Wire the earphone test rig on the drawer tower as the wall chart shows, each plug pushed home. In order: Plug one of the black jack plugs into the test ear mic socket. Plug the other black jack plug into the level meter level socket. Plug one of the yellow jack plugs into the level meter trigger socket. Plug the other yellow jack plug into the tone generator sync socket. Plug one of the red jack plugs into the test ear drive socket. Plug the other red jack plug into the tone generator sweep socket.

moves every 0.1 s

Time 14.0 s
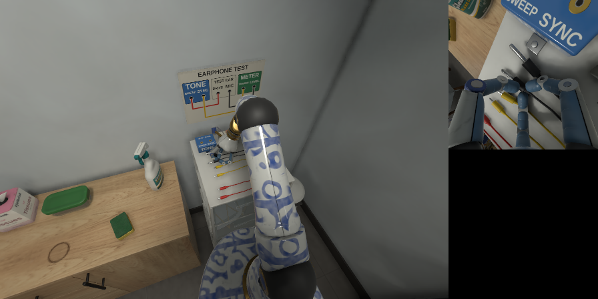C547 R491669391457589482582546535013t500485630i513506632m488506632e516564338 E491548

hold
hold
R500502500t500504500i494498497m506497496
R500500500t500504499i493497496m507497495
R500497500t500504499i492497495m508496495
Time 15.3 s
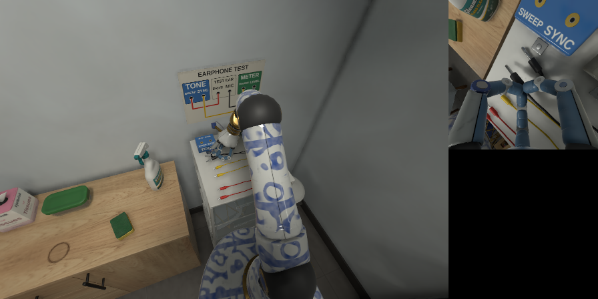C548 R491662391457589482582546534002t500492629i509503631m491502631e516561335 E491548

Rt500504499i489496493m511496493
R500499500
R500494501
R501488501502499500500t500505498m512496492
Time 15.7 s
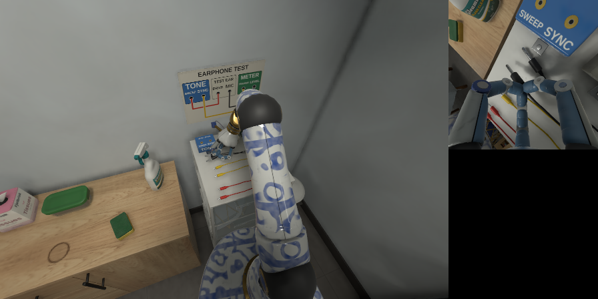C548 R491660391457589482582546535001t500492630i509503632m492503632e516561334 E491548

R502481503508495499500i488495492
R504475504514492497500
R505474505516490496500
R506475506516490496500
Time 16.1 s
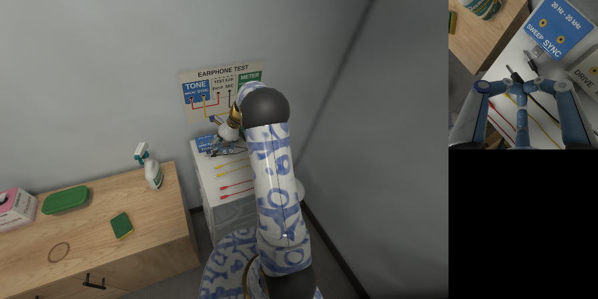C547 R493651394462593495578535552001t500492631i509503633m492503633e517553327 E491548

R507478508516490495500t500505497m513495491
R507480509516490494500
R508483510516489493500
R509484511515489493500
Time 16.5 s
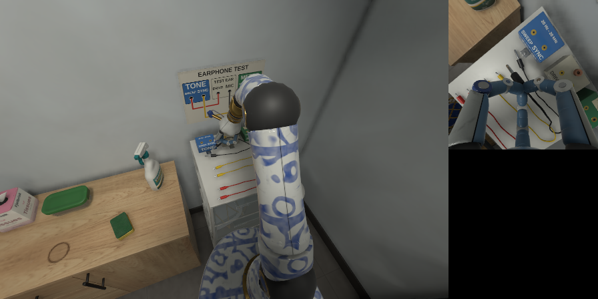C548 R496643398470595512571514569001t500493631i509503633m492503633e517546319 E491548

R509486511515490492500
R509488512515490492500
R509490512514489491500
R510492513514489490500
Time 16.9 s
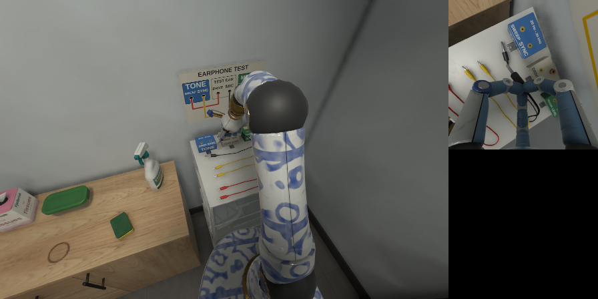C548 R500638404478594527559490580001t500493631i509503633m492503633e518542314 E491548

R509494513514490490500
R509495514514490490500
R509497514513490489500
R508499514513490488500
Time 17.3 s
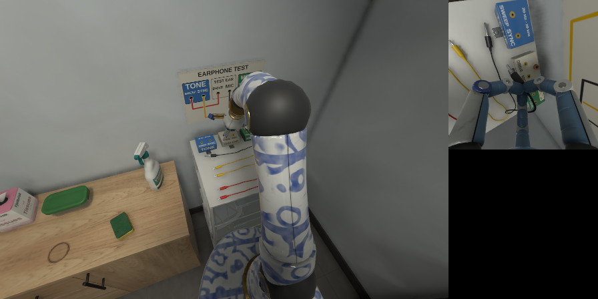C548 R504636410487590543544466583001t500493631i509503633m492503633e517541312 E491548

R507500514513491487500
R507502515512491487500
R506503515512491486500
R506505515512492486500
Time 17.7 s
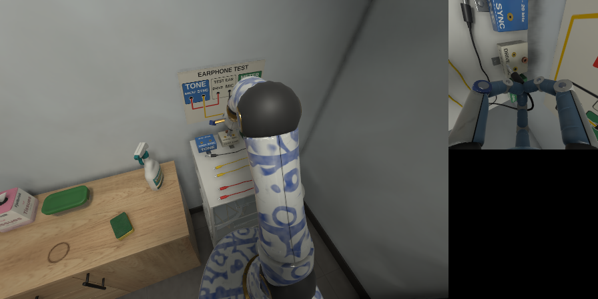C548 R507637417497582557524445580001t500493631i509503633m492503633e514542312 E491548

R504506514511492486500
R503507514510492486500
R502509513509493486500
R501508511508495488500
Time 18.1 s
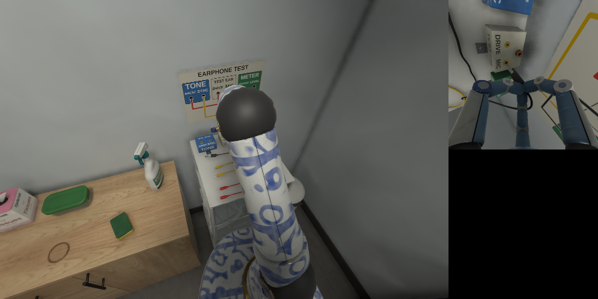C548 R509640423506573568503432573001t500493631i509503633m492503633e506545314 E491548

R500506508505497492500
R500503505
R501502503
hold
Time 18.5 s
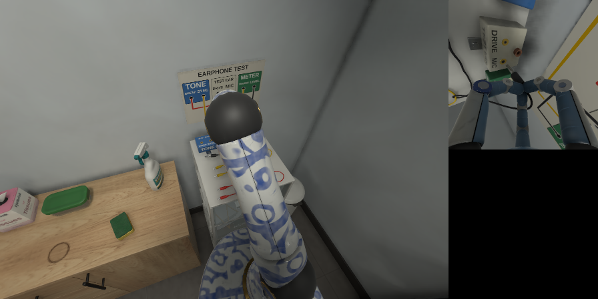C548 R509641425508571570498430571001t500493631i509503633m492503633e501548315 E491548

R500500500
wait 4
R501504500498502503500
R502508500496503505500
R503508501496502504500
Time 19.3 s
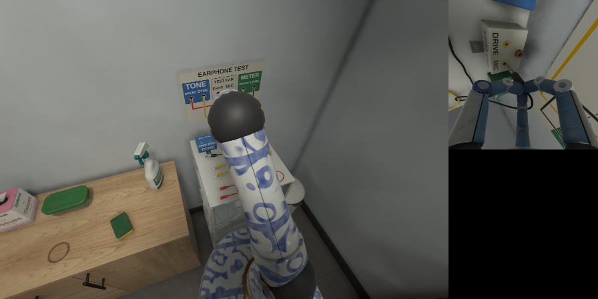C547 R509642425507572568502431573001t500493631i509503633m492503633e503548317 E491548

R503506503
R503505503
R503505503
R503504502
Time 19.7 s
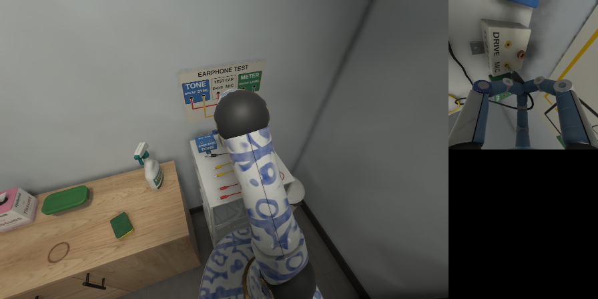C548 R510645426506574567504433574001t500493631i509503633m492503633e505550319 E491548

R501503501
R500504500
R499506500
R500505499
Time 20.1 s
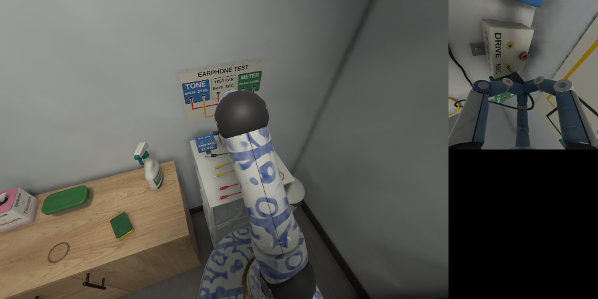C548 R511647426506574566504433574001t500493631i509503633m492503633e505550321 E491548

R500502499
hold
R500502500
hold
hold
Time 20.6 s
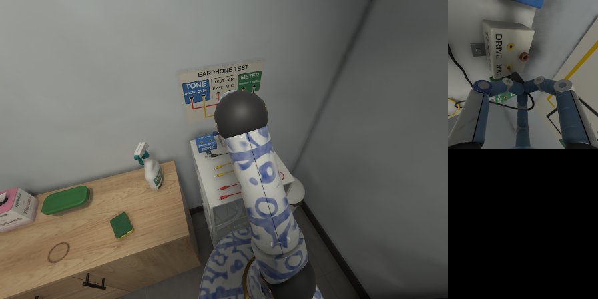C547 R510648426506574567504433574001t500493631i509503633m492503633e505550321 E491548

R500502500t500504497m511495491
Rt500499499i495499495m505499495
Rt500494502i502503499m498503499
Rt500493502i504504500m495505500
Rt500494502i505504501m495505501
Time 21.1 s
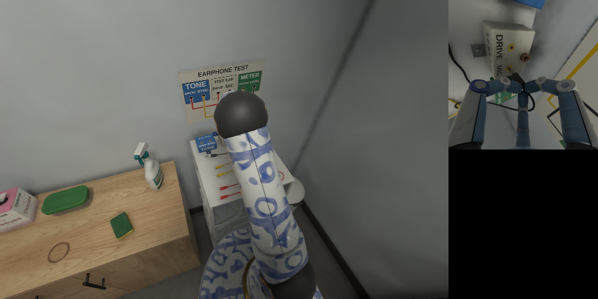C548 R510648426506574567504433574009t500488631i511506632m489506632e505551321 E491548

Rt500495502
Ri501501500m499501500
Rt500499501
R500500499
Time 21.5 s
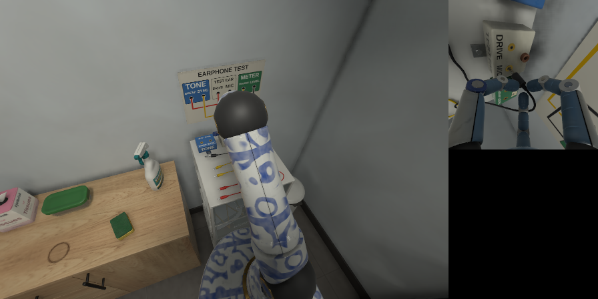C548 R510648426506574567504433574015t500484633i513508633m487508633e505551321 E491548

R499501498t500501500
R498501497t500506499i496498500m504497500
R499500498
Rt500501499i499499499m501499499
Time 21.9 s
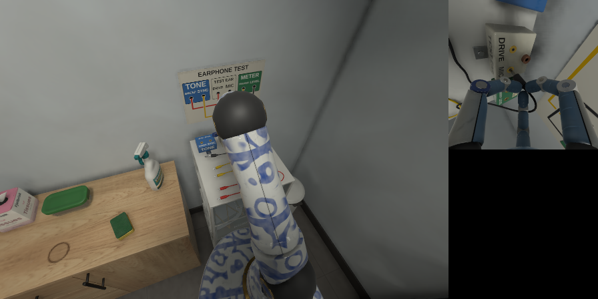C548 R510648425506574567504433574007t500489632i510506633m490506633e504550320 E491548

Rt500503498i495497497m504497497
R500501500t500502500i498499500m502499500
R500503500t500501501i499500501m501500501
R500505500t500502499i496497497m505497497
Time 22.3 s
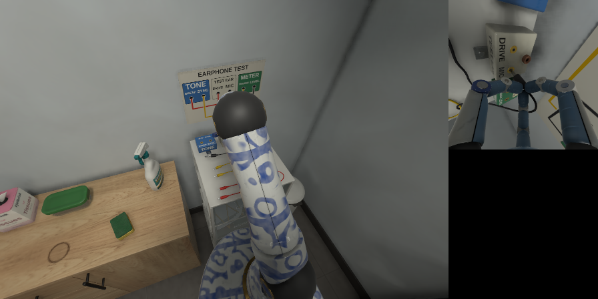C547 R510649425506574567504433574005t500490632i510506633m490506633e504551321 E491548

R500508500t500505496i490494491m510494491
R500510500t500506495i489493490m511493490
R500512500m512493490
R500511500i488493490m513493489
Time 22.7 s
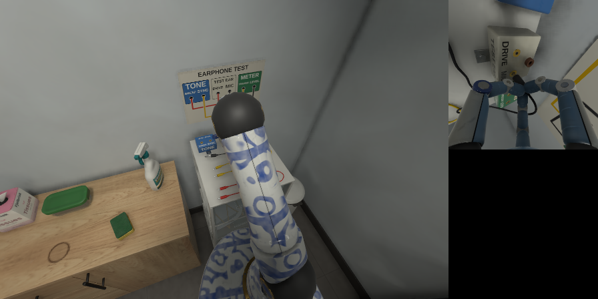C547 R510651426506574567504433574002t500494628i510504631m490504631e504552322 E491548

R500513500t500503498m512494491
R500516500t500503498i487493491m513494490
R500516500
R501512499
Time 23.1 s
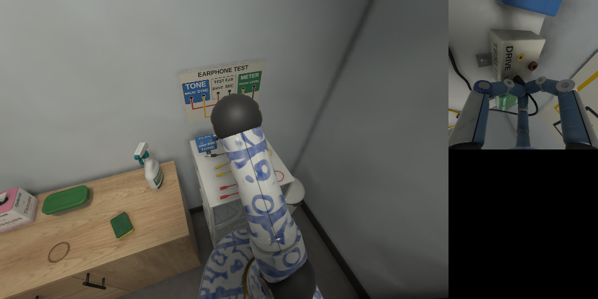C547 R510655426506574567504432574002t500495628i510506631m490505631e503554324 E491548

Ri487493491m513493491
R501509500
R501505500
R500501500
R500498500
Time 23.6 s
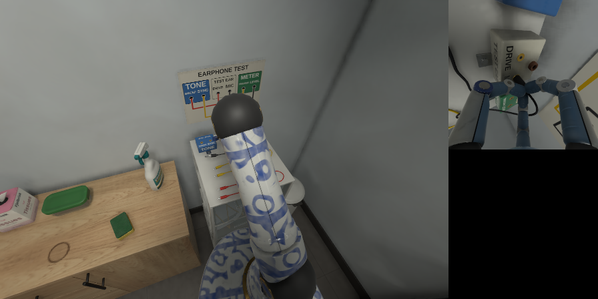C547 R510654426506574567504433574002t500495628i510505631m490505631e503553323 E491548

R500496499
R501497499m513494490
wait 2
Rt500502499i493497495m507497495
Rt500501500i499500500m501500500
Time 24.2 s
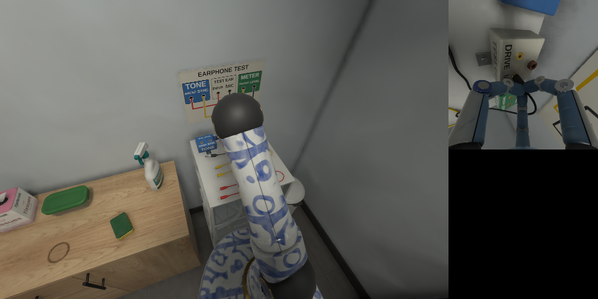C548 R510654425506574566504433574002t500494629i510503632m491503632e504553323 E491548

Rt500499500i501501500m499500500
Rt500498500i502501500m498501500
Rt500493501i504503500m495503500
Rt500489502i507505500m493505500
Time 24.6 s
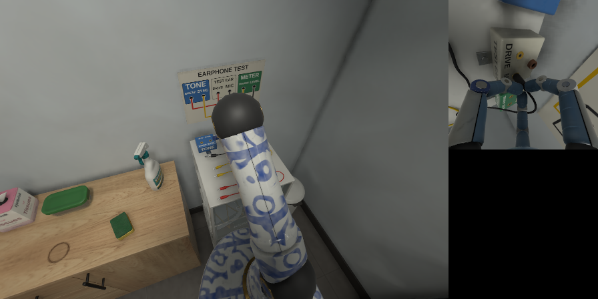C548 R510653425506574567504433574009t500489630i512505632m488505632e504553323 E491548

Rt500490503m494505501
Ri504504501
Rt500497501
hold
R499498498m500501500
